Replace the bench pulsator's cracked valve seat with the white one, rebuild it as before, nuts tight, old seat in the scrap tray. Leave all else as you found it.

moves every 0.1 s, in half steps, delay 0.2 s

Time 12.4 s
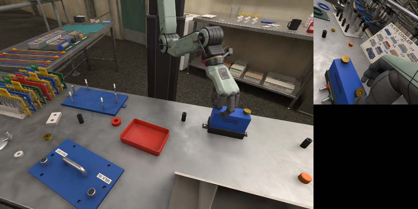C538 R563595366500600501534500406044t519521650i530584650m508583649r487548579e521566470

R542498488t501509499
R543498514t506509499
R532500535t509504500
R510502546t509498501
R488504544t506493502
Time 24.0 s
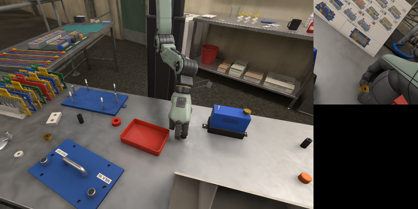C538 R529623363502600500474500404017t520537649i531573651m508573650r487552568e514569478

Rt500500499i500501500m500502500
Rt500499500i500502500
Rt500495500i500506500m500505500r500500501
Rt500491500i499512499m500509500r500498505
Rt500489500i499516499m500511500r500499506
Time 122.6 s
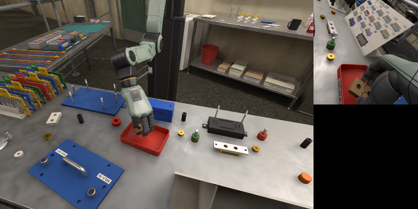C538 R490614360501600500542500409036t520527649i531582650m509582650r487550569e497565467

R500528500
R498520501
R500514500
R500508500
hold
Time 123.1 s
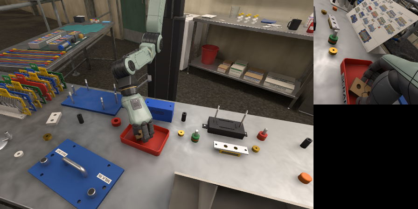C538 R490622360501600500542499409036t520527649i531582650m509582650r487550569e497565467

R500500500
hold
R500500500499498498500t501505499i500497499m499498499r500501500
Rt500502500i500499500m500499500r500501500
R500500500500500500500t500499500i500501500m500501500r500499500
Rr500499500
Rt500499500i500501500m500501500
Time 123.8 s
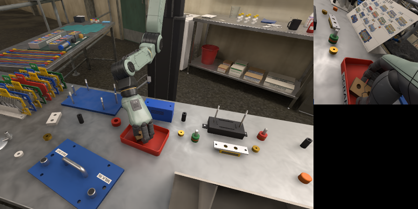C538 R490622360502600499543499410038t520526649i531583650m508583650r487551569e497565467

Rt500499500i500501500m500501500
Rt500497500i500503500m500503500
Rt500494500i500508500m500508500r500499503
Rt500491500i500511500m500510500r500499506
Ri500509500m500509500r500499507
Rt500497500r500500507
hold
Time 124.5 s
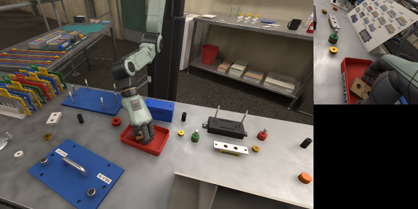C538 R490622360502600499543499410058t520517649i531594650m509594650r487549575e497565467

Rr500500503
hold
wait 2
R500496500
R500478500
R500460500
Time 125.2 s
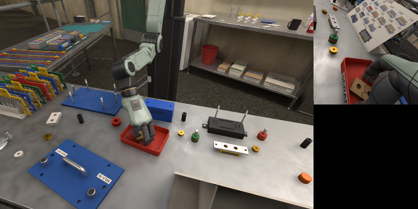C538 R490621360502600499543499410060t520517649i531595650m509596650r487548579e497565467

R497448500
R493448501500504500500
R474456506500514500500
R451470513502524499500
R438484516502532499500
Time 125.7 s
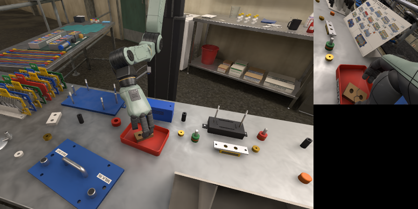C538 R486608361502600499536498407060t520517649i531595650m509596650r487548579e497565468

R432494518501536502500
R430500517501536502500
R429500515500536500500
R430500517500536500500
R432502518501538502500
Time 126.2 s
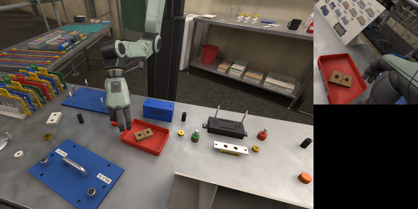C538 R466607365502600499503499400060t520517649i531595650m509596650r487548579e494566472

R430502517501538502500
R430500517501536502500
R430500517500536503500
R430500517500536503500
R430500517501536502500
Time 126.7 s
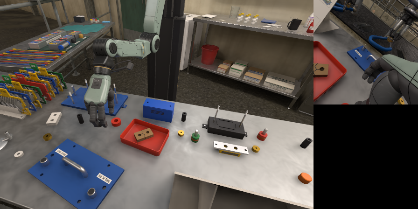C538 R447607370501600499468499405060t520517649i531595650m509596650r487548579e492567474

R430500517501536502500
R430502517501536502500
R430500517501536502500
R430498517501536502500
R432500518501536502500
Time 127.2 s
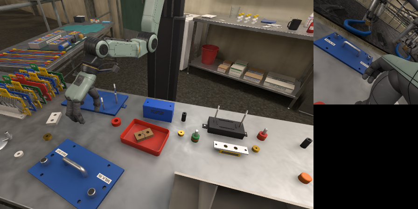C538 R427607374501600499437500422060t520517649i531595650m509596650r487548579e489565473

R433500517500536503500
R430500517500536503500
R430500517501536502500
R430500517500538500500
R430500517500538500500
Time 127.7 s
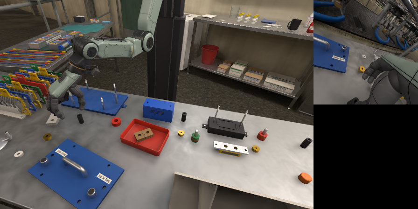C538 R410607378500600499416500445060t520517649i531595650m509596650r487548579e483562468

R432500515501536502500
R432502515501536502500
R432506515501534502500
R445514512501528502500
R461522509501520502500
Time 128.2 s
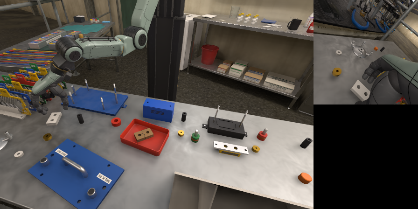C538 R389608383500600500402500480060t520517649i531595650m509596650r487548579e473556461

R481516505500510503500
R496504501
hold
R502500499500500500500
R500500500
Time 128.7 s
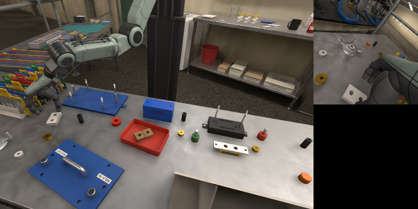C538 R385611384499600499401499487060t520517649i531595650m509596650r487548579e470554459

R500502500
R501512502
R501522502
R501528502
R500526500
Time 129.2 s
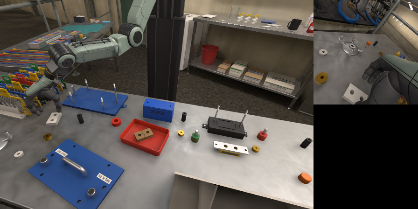C538 R385614384500600500401500487060t520517649i531595650m509596650r487548579e470554459

R500516500
hold
hold
hold
R500508500t500504500i500496500m500496500
R500518500502500499500t500505500i500495500m500495500
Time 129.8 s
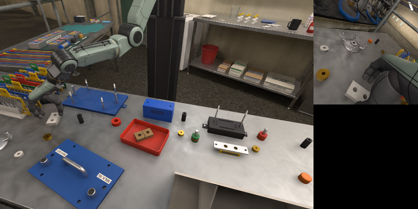C538 R385617384500600500401500487060t520517649i531595650m509596650r487548579e470553459

R500522500t500505500i500495500m500495500
R500520500t500504500i500494500m500495500
R503514500t500504500i500494500m500495500
R500506500t500504500i500494500m500495500
R500504500t500504500i500494500m500495500
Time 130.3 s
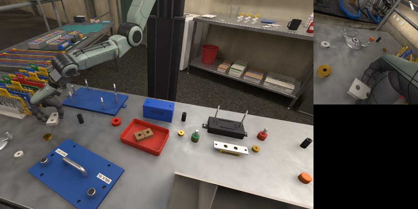C538 R386622384500600500401500487044t520524649i531586650m508587650r487548579e470553458

Rt500504500i500494500m500495500
Rt500505500i500494500m500495500
Rt499500500i500499500m500494500
Rt500503499i500497499m500499499
Rt500508499i499496499m499498499r500500498
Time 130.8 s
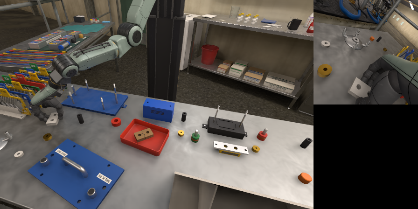C538 R385623384500600500401500487037t520525649i531581651m509582650r487548579e470553458

Rt501510498r500500496
R500498500i499496499m500497499
R500492500i500495499r500500496
R500486500t501507499r500500497
R500478500r500500497
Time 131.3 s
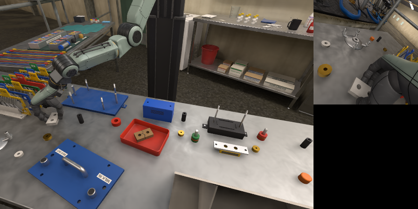C538 R385622384500600500401500487036t519527649i531581650m508582650r487549575e470553458

R500474500r500501497
R500482500
hold
Rr500501498
hold
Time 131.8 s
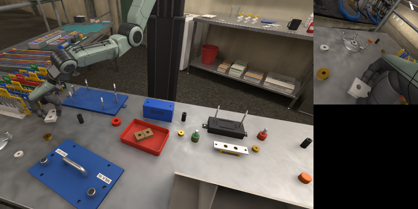C538 R385618384500600500401500487036t519526649i531581650m509582650r487550570e470553458

R500498500
R501490502
R501482502
R500474500
R502468499
R509456498
R521452498500496500500
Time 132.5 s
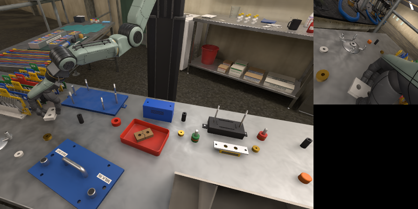C538 R385613384500600500401500487036t519526649i531581650m509582650r487550570e470553459

R553458495500490500500
R584468494500486500500
R601476493500484500500
R607482491502482499500
R609484489502482499500
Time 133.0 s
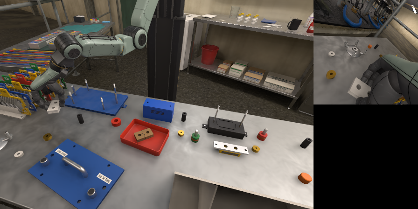C538 R402602383499600499403499478036t519526649i531581650m509582650r487550570e480560464

R606484489502482499500
R607484491500480497500
R607484491500480497500
R607486491500482497500
R609486489500482497500
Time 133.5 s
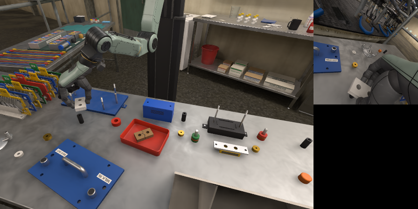C538 R432597381499600500408499461036t519526649i531581650m509582650r487550570e493566471

R609486489502480499500
R609486489502480499500
R610490491500482497500
R609490489500482497500
R609492489500480497500
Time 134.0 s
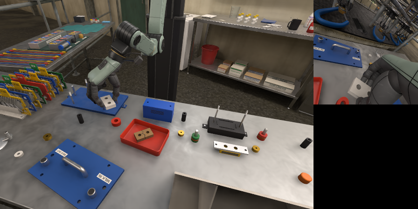C538 R458594379499600500416500446036t519526649i531581650m509582650r487550570e502569477

R609492489500480497500
R609490489502482499500
R609490489500482500500t502508499i499495499
R609492489499480498500
R609492489500480497500
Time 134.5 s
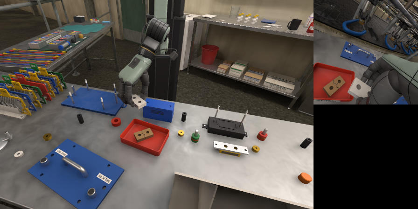C538 R491591376499600500427499431036t520526649i531581650m509582650r487550570e509569478

R609490489500482497500
R609492489500482497500
R609492489500480497500
R609490489502480499500
R607490491502482499500
